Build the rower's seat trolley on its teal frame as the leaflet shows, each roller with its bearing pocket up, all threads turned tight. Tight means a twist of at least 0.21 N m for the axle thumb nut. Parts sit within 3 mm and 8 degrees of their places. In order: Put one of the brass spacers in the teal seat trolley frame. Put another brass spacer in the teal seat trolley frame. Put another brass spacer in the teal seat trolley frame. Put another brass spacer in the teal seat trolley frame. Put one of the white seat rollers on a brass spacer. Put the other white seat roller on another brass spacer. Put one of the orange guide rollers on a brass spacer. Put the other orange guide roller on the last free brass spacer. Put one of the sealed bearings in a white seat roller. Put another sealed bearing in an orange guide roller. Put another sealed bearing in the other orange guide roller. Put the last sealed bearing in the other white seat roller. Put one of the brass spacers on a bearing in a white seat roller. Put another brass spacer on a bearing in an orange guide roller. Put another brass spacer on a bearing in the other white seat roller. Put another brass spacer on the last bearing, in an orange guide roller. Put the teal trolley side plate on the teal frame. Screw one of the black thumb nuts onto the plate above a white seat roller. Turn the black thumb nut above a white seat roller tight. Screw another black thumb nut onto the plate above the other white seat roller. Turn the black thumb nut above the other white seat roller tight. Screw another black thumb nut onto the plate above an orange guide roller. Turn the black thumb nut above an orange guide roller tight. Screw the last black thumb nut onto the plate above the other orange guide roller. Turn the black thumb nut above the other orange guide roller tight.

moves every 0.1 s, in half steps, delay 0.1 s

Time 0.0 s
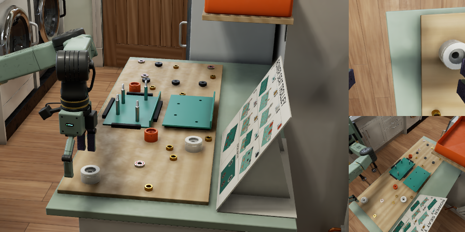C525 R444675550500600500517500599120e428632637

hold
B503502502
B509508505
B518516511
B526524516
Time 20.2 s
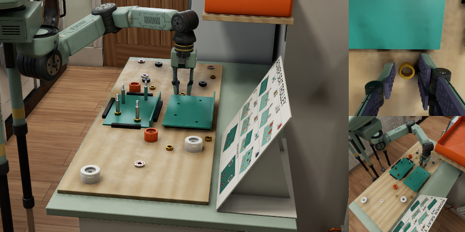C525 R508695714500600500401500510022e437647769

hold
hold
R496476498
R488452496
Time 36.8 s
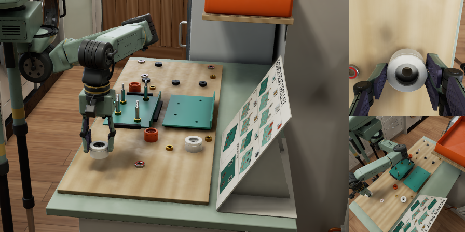C525 R453680591500600499401500510048e474630679

R525482599
R526482600e504506599
R527480598
R526480600
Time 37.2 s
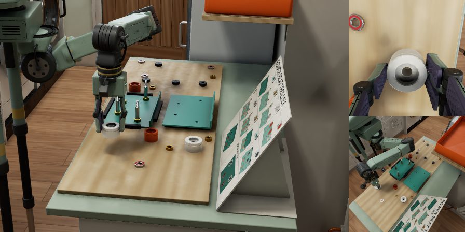C525 R459676613500600499401500511048e475631701

R526480600
R525482599
R526482600500500500500
R527482598
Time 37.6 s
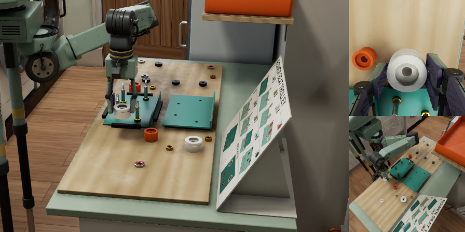C525 R465671634500600499401500511048e471633722

R526484600e452496595
R526488600e445492591
R526492597e442494585
R521500584e442492571
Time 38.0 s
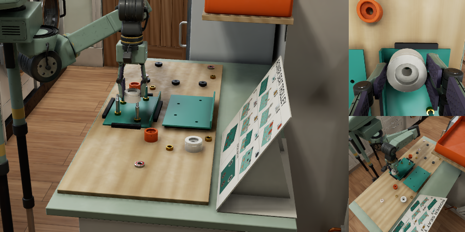C525 R470669656500600499401500511048e460633743

R517502566e456500554
R510506537e479506527
R505508512
R504506502
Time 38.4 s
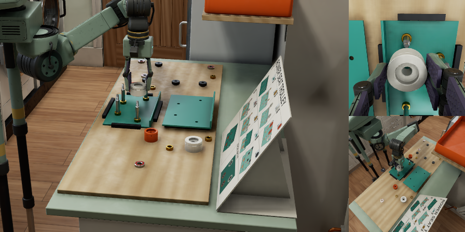C525 R473670665500600499401500511048e454633750

R500502500
hold
hold
R499504484
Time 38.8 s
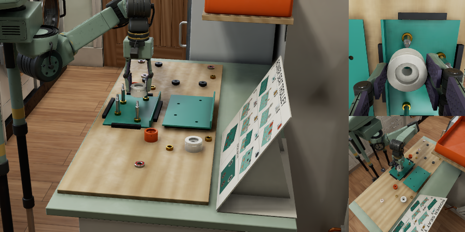C525 R473670665500600499401500511048e454634750

R496508469502500501500
R496514469
R499518477
R499526488
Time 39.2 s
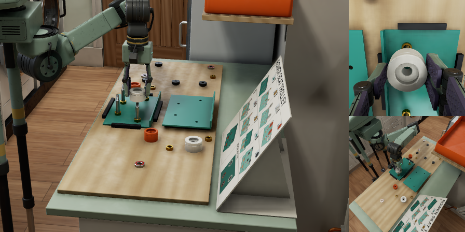C525 R472673659500600500401500511048e458632745

R500532496
R500542500
R500548500
R500546500
